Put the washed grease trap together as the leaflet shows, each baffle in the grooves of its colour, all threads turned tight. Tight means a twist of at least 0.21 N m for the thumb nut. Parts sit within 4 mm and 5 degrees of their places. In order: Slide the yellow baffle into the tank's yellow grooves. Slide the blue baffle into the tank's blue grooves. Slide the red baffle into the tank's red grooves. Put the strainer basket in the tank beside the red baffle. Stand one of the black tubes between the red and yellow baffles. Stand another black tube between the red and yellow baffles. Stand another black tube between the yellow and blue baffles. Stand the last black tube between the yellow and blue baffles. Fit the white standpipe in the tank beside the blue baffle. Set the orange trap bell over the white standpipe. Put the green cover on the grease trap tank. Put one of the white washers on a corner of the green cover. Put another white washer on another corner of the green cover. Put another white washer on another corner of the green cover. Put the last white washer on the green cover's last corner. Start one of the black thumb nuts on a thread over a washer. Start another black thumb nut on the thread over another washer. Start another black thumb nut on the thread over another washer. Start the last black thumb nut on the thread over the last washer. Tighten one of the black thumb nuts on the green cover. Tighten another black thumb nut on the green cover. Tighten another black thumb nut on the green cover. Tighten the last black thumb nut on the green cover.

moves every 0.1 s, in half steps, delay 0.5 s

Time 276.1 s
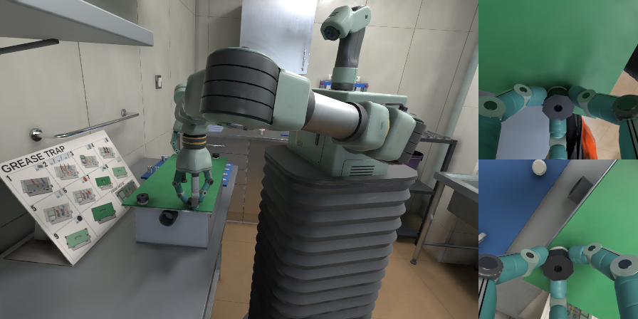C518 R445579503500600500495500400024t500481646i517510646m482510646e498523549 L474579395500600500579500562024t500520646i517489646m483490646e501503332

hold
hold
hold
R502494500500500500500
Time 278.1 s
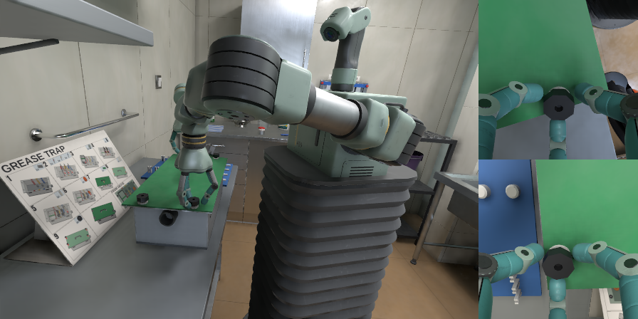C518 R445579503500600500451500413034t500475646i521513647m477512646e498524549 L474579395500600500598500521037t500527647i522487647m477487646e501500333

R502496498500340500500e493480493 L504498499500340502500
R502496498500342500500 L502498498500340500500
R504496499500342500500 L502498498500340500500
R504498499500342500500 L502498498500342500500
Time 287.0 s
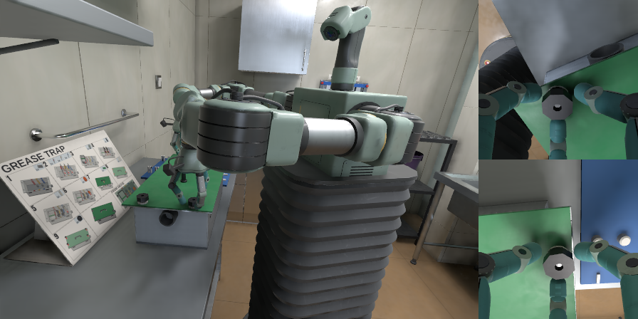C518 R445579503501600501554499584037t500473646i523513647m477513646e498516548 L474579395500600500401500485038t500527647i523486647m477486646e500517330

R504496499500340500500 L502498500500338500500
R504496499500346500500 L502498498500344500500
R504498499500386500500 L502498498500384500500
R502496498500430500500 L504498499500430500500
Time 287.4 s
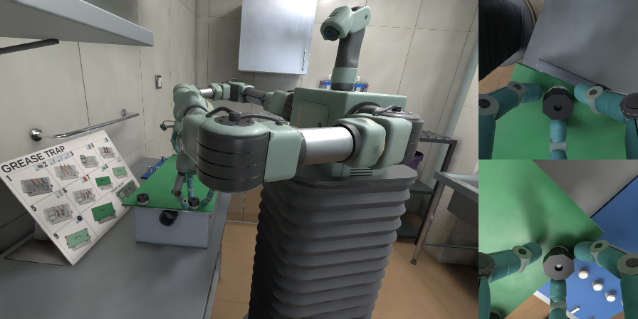C518 R445579503500600500473500596037t500473646i523513647m477513646e498514548 L474579395500600500446500416038t500527647i523486647m477486646e500524330

L504498499
hold
hold
hold
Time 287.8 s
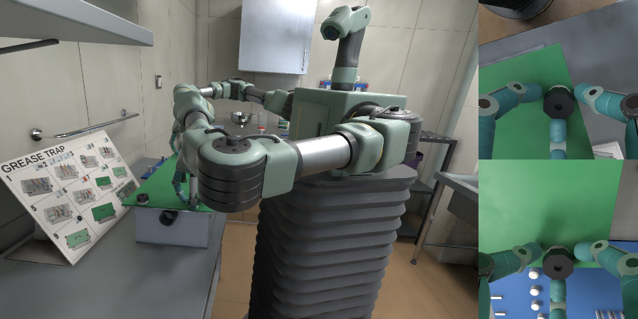C518 R445579503500600501411500546037t500473646i523513647m477513646e498512548 L474579395500600500526500403038t500527647i523486647m477486646e500531331

hold
R504496499500504500500t500503500i496498500m504498500 L504498499500504500500t500496500i497503500m503502500
R504496499500512500500t500504500i495497500 L502498498500510500500t500495500i496503500m504502500
R504498499500532500500t500504500m504498500 L502498498500532500500t500495500i496503500m504502500
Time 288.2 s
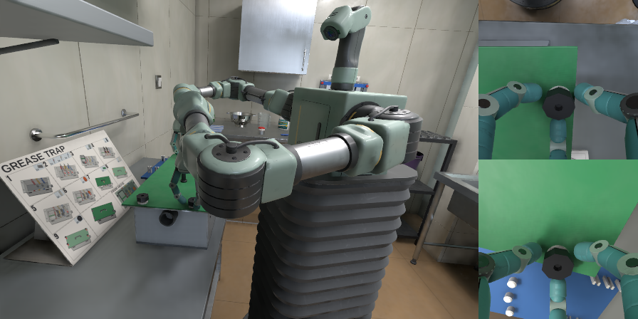C518 R445579503500600500403500526037t500473646i523513647m477513646e498511548 L474579395500600500546500411038t500527647i523486647m477486646e500534331

R502498498500556500500t500504500i495497500m504498500 L502498498500556500500t500495500i495503500m504502500
R502498498500590500500t500504500i495497500m501500500 L502496498500592500500t500500499i495503500m504503500
R502498498500618500500t500501500i498499499m501499499 L502496498500622500500i500501500m504503500
R504498500500636500500t500508496i487495493m512492493 L502498498500644500500t500493498i494505497m506503498
R504498500500646500500t500515493i479491488m521486488 L502498498500652500500t500484494i483512490m516508491
R504496500502650500500t500516492i477490486m522485487e496506498 L504498499500656500500t500476489i473518481m525513483
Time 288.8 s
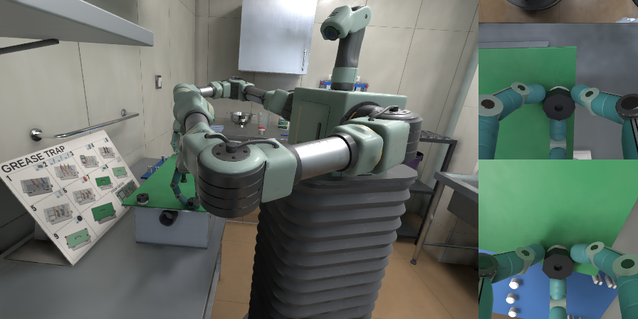C518 R445579503500600500405500531030t500476646i519511647m480512647e498511548 L474579395500600500541500409030t500523647i520489647m480488646e500533331

R504496499502652500500t500517492i474490485m524484486 L504498499502658500500t500476487i471519479m527515481
R504496499502652500500t500518491i473490484m524484485 L504496499502660500500m526516482
R504494499500652500500t500520489i471489481m526482481 L502496498502660500500t500479489i475518482m522514485e500462504
R504494499500652502500i470489481 L502496498500660500500t500484492i480516487m517511489
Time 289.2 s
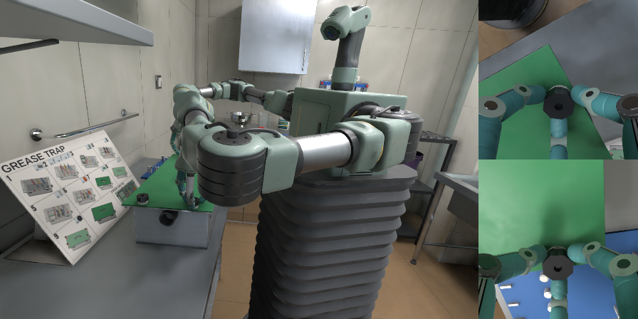C518 R444579502500600500433500574026t500479646i518508647m481512646e498513548 L474579395500600500488500401027t500522646i518488647m482490647e499528331

R504494499500652502500 L502496498500660500500
R504494497500652500500t500519490 L502496498500660500500t500483492i479517486m519512488
R504494497500652500500 L502496498502660500500
R504494497500652500500 L502496498502660500500t500480491i476519484m522514486
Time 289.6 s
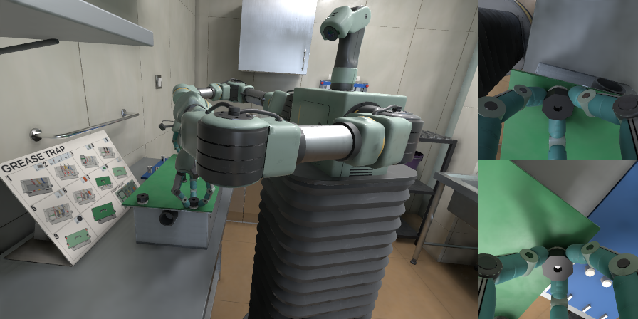C518 R444579503501600501505499600024t500480645i517507646m483511646e498514548 L474579395501600500419500441024t500520646i517488646m484490646e500521330

R504494497500652500500i470490482m526481482 L502496498502660500500t500478489i474521481m525515483
R505494495500650500500 L502496498500660500500t500477488i473521479m526516482
R503494494500650500500e495506495 L502496498500658500500
R503494494500640500500i470491482 L502496498500646500500i473522480
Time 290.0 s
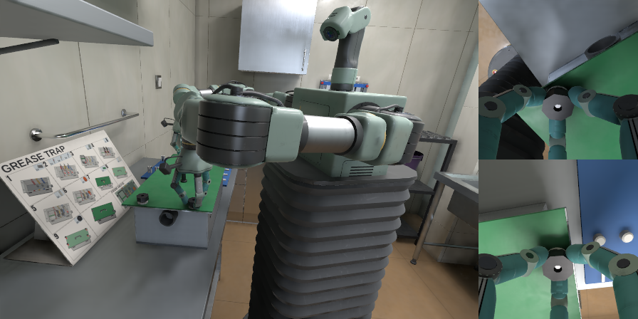C518 R444579503500600500575500567023t500481645i517507646m483511646e498517548 L474579395500600499402501520024t500520646i517488647m483489646e500515330

R503494494500628500500 L502496498500632500500
R503494494500612500500 L502496500500614500500
R503494494500598500500 L502496500500600500500
R500494496500586500500i469492482 L502496500500586500500t500483492i481519486m520512488
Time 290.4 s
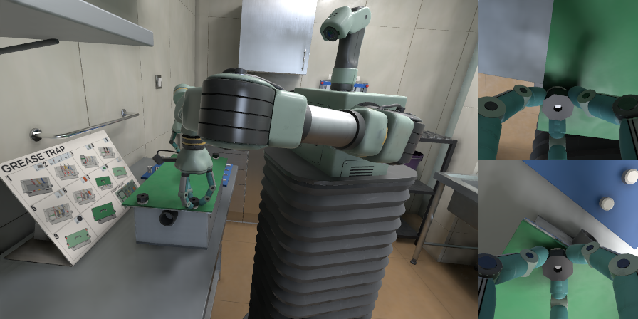C518 R445579503501600500600499493023t500481645i517508646m482511646e498519549 L474579395500600500449500586024t500519646i517488646m484489646e500509331

R500494496500576500500 L502496500500576500500t500482491i480520485m522512487
R500494496500566502500 L502496500500566500500t500479489i478522482m525513484
R500494496500560502500 L502496500500560500500t500477488i475523480m528514482
R500494496500554502500i468493481m525480481 L502496500500554500500i476524480
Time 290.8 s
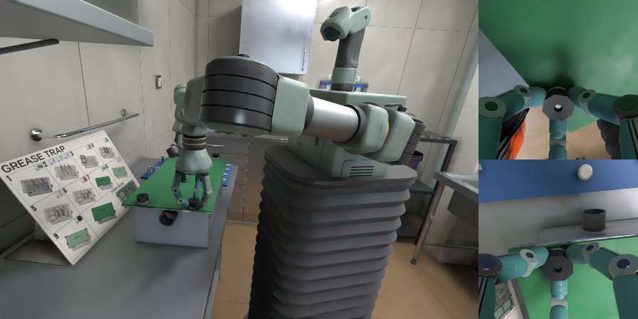C518 R445579503500600499572499431023t500481645i517508646m482511646e499520549 L474579395500600499519501598024t500520646i516488646m483490646e501505332

R500494496500550500500 L502496498500552500500
R500494496500546500500 L504496499500548500500m529513482
R500494496500544500500 L504496499500546500500
R500494496502542500500i467495481m525478481 L504496499500542500500i478526481m529511482
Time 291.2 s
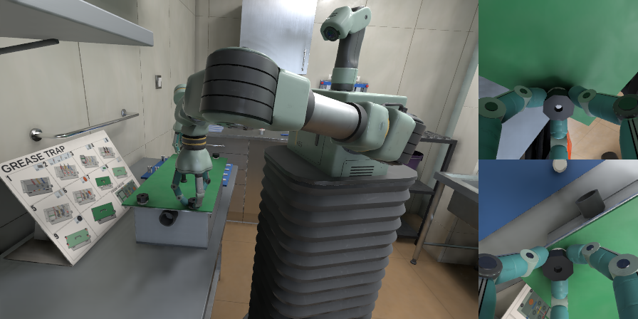C518 R445579503500600499537499407023t500481645i517508646m483512646e499521549 L474579395500600500557500582024t500520646i516488646m482491646e501503332

R500494496502542502500 L504496499500542500500
R500494496500540502500i466496481m524476481 L504496499500540500500i479527480m530510482
R500494496500540502500 L504496499500540500500
R500494496500540500500i465498481m523476481 L504496499500540500500i480528480m530509482
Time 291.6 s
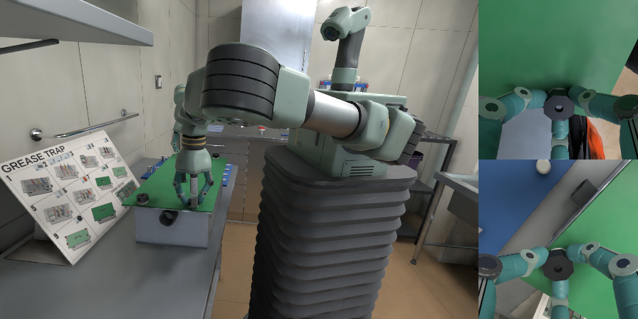C518 R445579503500600499511499401023t500481645i518507646m483512646e499522549 L474579395500600500577500563024t500520646i514487646m482492646e501502333

R500494496500540500500 L504496499502540500500
R500494498500540500500m522475482 L504496497502540502500
R500494498500540502500 L504496497500540502500i480530480m531508482
R500494498500538502500t501518490i465500480 L504496497500538502500
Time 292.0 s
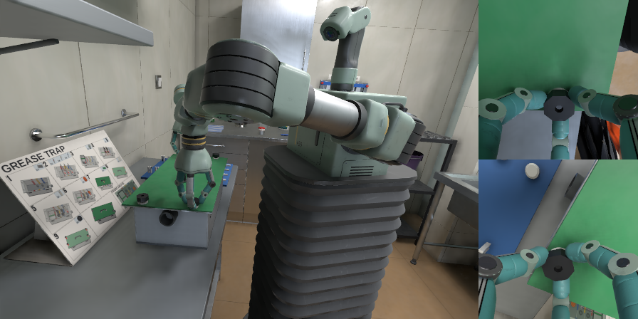C518 R445579503500600500490500401023t500481645i518506646m484513645e498523549 L474579395500600500589500546024t500520646i514487646m481492646e501501333

R500494498500534502500 L502498496500536500500m532506482
R500494498500526500500i464501480m521473481 L502498496500526500500i479525480m533507481
Li478520482m535507480
Rt501517491i464502480m520471481
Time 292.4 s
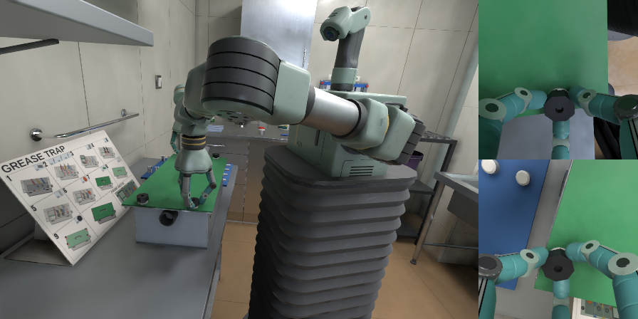C518 R445579503500600500471500404023t500481645i518506646m484513645e498524549 L474579396500600500596500527024t500520646i514487646m480493646e501500333

hold
Lt499478488i478519482m536505479
hold
Rt501514494i471500486m518477486 Lt499483492i482513488m529508485
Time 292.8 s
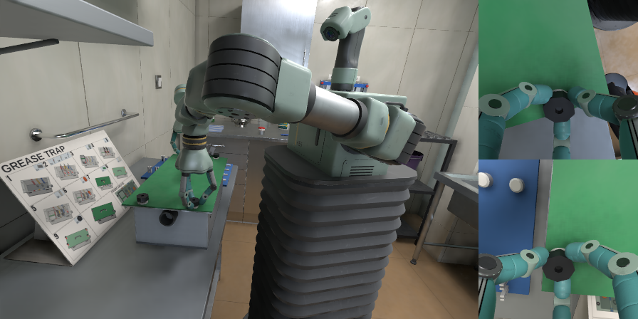C518 R445579503500600499455499411023t500481645i518506646m485514646e498524549 L474579396500600500599500510024t500519646i516494645m479493646e501500334

Rt500505498i491499497m506493497 L501496494t500494498i494506497m510502497
R500490496t500499500i500501500m499500500 L501492494t500501500i501500500m499500500
R500480496t500498500i501502500m498501500 L501480492t500502500i502500500m499498500
R502466496t500497500i501503500m496501500 L503468492t500503500i503499500m498498500
R506456499t500497500i502503500m496501500 L505460491t500503499i503499499m497497500
R514452504t500487500i511510499m488504500 L514458486t500511499i511492499m492492500
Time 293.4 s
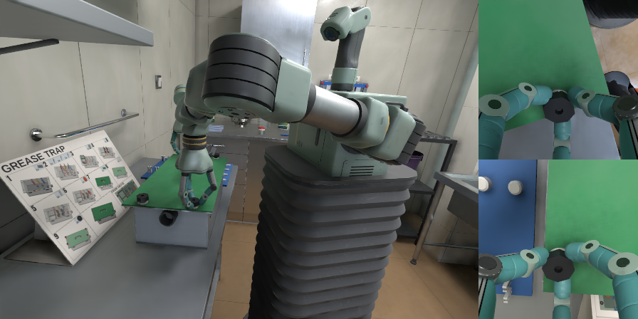C518 R445579503500600499453500412024t500481645i519506646m484514646e498524549 L474579396500600500600500508024t500519646i516493645m478493646e501500334

R533446514t500482501i515513500m483505501 L532460470t500518500i517488500m487488500
R551436524i512511500 L552460452i514489501m490490500
R576430534 L577464431
R596428538m496501500 L595468415
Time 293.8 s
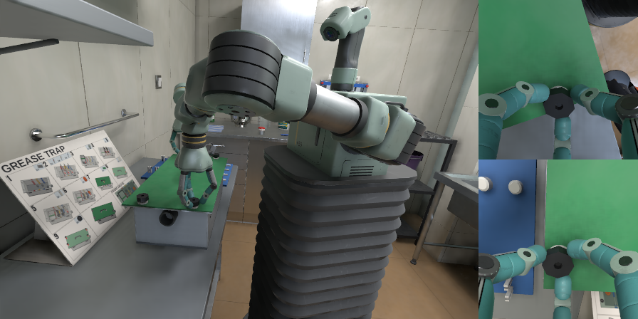C518 R445578503500600499452500413030t500477646i522507647m483516646e498524549 L474577395500600500600500507030t500523647i520492647m477492647e502498333

R604436539 L600476406
R602444537i500501500 L594484405m500499500
R585458529 L577488419
R566470522 L556492438
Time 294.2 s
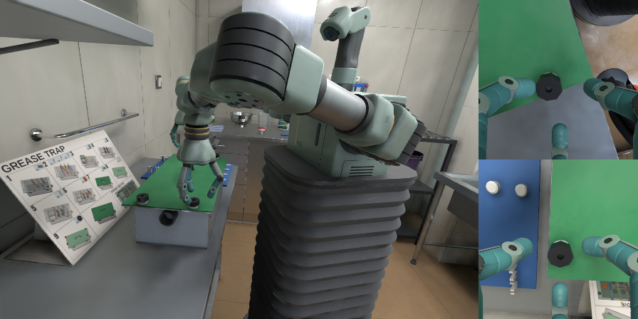C518 R448570504500600499451499413060t500461646i534518646m468520647e501521550 L477572392500600500600500507061t500539647i533482646m466482647e505494330

R541482513 L533494462
hold
hold
hold
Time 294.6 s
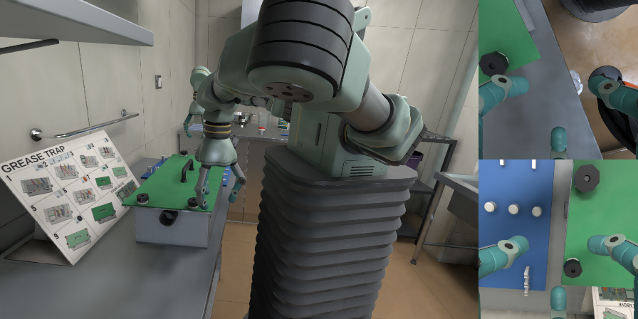C518 R462560510499600499451499413066t500459646i536520646m464521647e512518558 L490567379499600500600501507067t500542647i536480647m464480647e517491315

hold
hold
hold
hold
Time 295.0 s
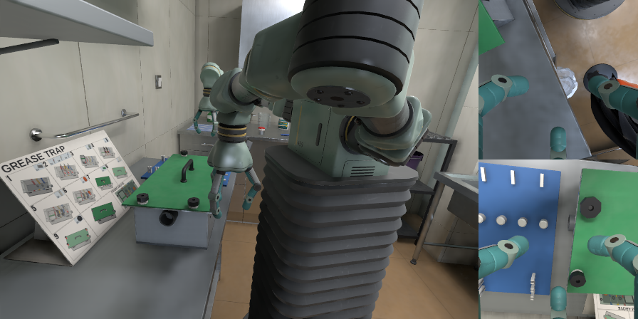C518 R470557513500600499451499413066t500459646i535520646m464521647e518518561 L497567371500600500600500507067t500542647i536480647m464479647e524491308

hold
hold
hold
L504498499
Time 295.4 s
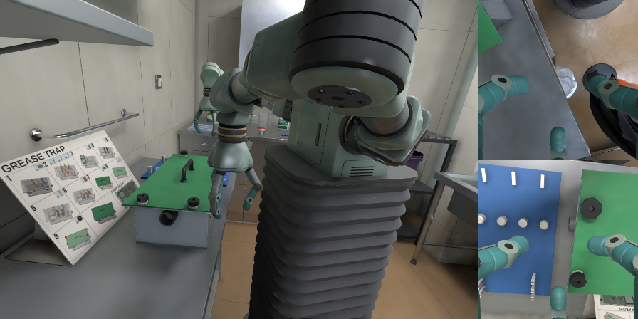C518 R470557513500600499451499413066t500459646i535520646m464521647e518518561 L497567371500600500600500507067t500542647i536480647m464479647e524491308

hold
hold
hold
hold
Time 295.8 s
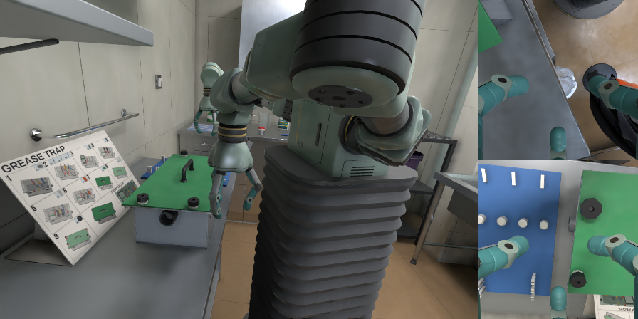C518 R470557513500600499451499413066t500459646i535520646m464521647e518518561 L497567371500600500600500507067t500542647i536480647m464479647e524491308

hold
hold
hold
hold
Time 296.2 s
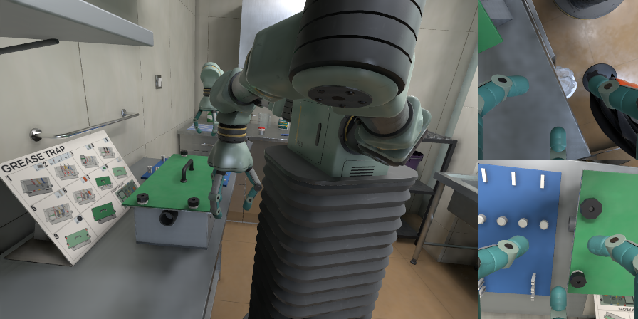C518 R470557513500600499451499413066t500459646i535520646m464521647e518518561 L497567371500600500600500507067t500542647i536480647m464479647e524491308

done
